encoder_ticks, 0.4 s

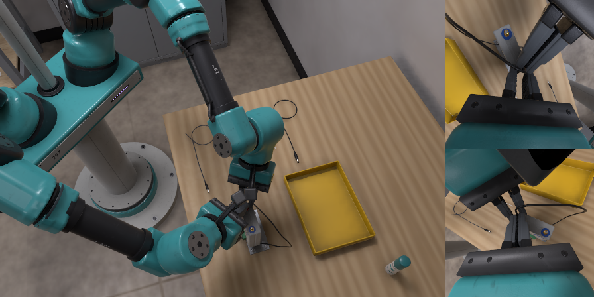R joints 1 53 84 -131 -50 58, 756 -41 148, 8 82 -57, 99 -10 0, 2. L joints -18 54 73 7 43 -61, 751 -2 131, 14 -45 -88, -96 -29 0, 13. Camera 931 -278 939, -33 38 -87, 81 58 -6
2063,2654,3006,558,1484,2712,2,1849,2666,2884,2123,2532,1350,13

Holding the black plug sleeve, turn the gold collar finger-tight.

2063,2654,3006,556,1485,2714,0,1841,2651,2927,2100,2466,1442,13
